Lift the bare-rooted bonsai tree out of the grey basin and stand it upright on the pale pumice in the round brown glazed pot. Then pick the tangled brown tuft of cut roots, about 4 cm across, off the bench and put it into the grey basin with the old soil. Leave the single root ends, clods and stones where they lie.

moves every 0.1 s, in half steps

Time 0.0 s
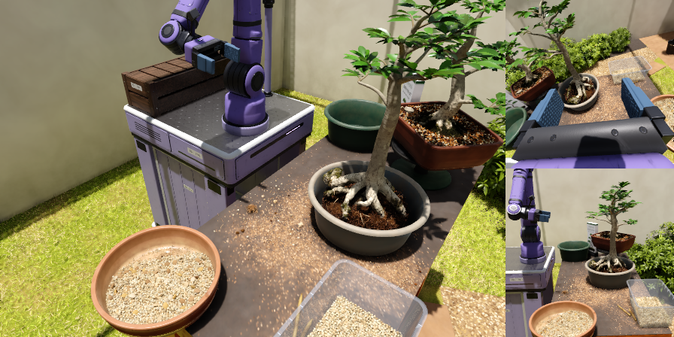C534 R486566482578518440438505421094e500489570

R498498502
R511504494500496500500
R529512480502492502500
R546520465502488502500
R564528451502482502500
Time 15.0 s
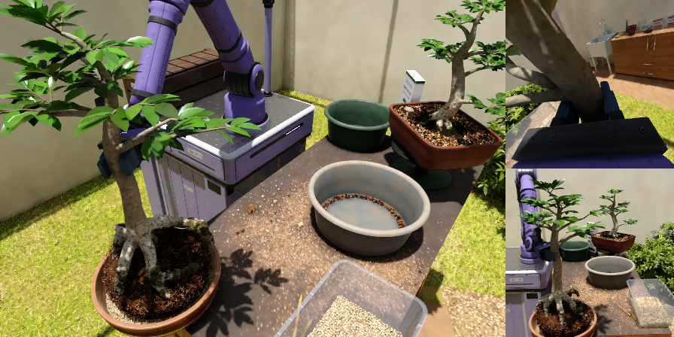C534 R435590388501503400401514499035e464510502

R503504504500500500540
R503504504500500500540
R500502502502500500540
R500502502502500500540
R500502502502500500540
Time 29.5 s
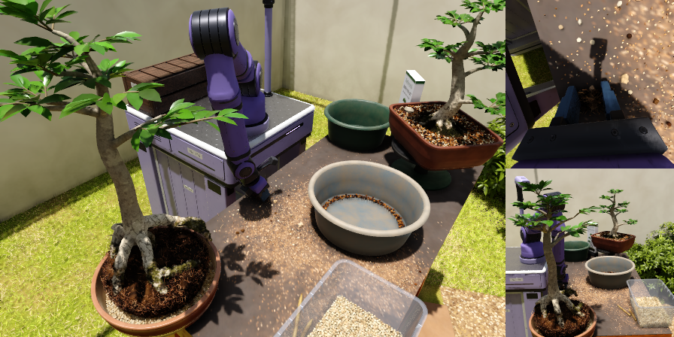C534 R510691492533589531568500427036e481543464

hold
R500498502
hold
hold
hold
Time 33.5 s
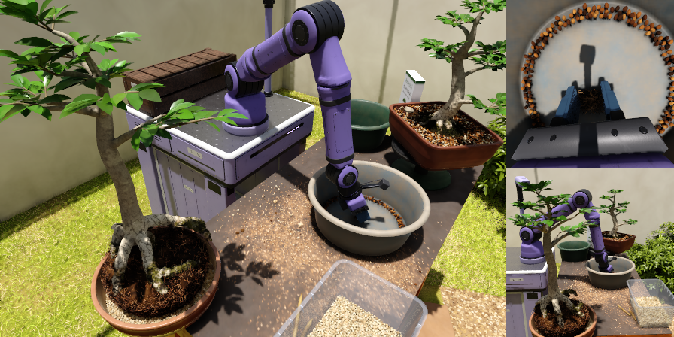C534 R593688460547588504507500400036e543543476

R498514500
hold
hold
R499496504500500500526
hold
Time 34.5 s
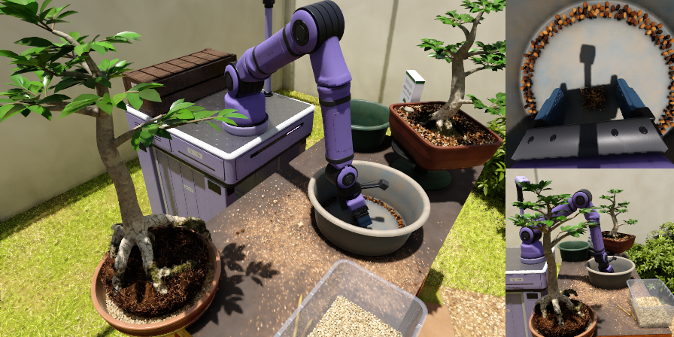C534 R592686461547588504507500400079e543543476

R494434509
R490416512
R487406517
R483404520500500500514
R478408525
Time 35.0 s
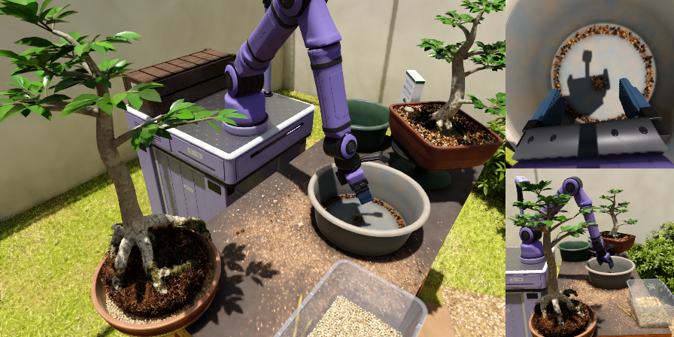C534 R589662464547588503507500400094e534524488

R476412531
R470418536
R469424539
R474442532
R482462522
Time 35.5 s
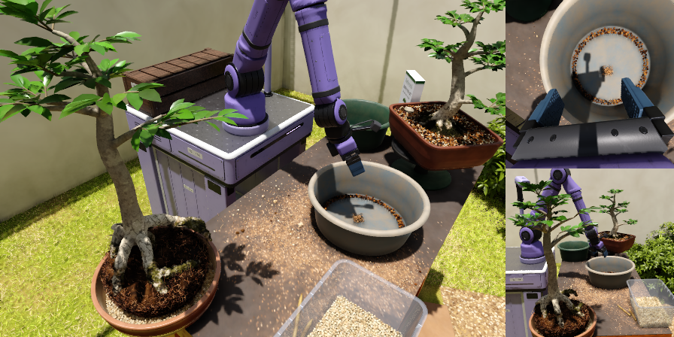C534 R581643472547588503507499400093e527507508

R490480512
hold
hold
hold
hold
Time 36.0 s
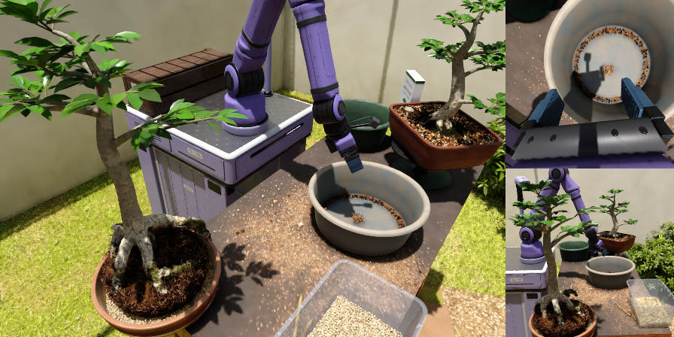C534 R581641473547588503507500400093e526505510

hold
hold
hold
hold
hold
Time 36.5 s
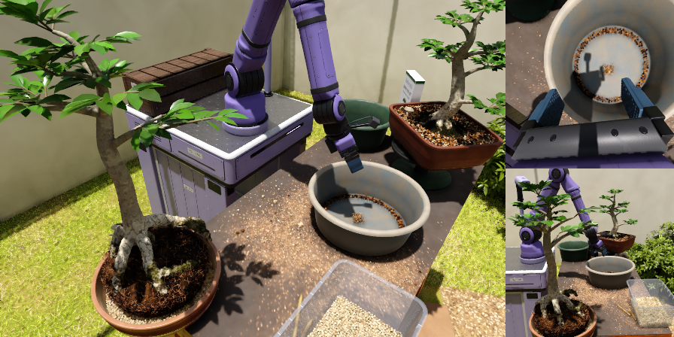C534 R581641473547588503507500400093e526505510

done
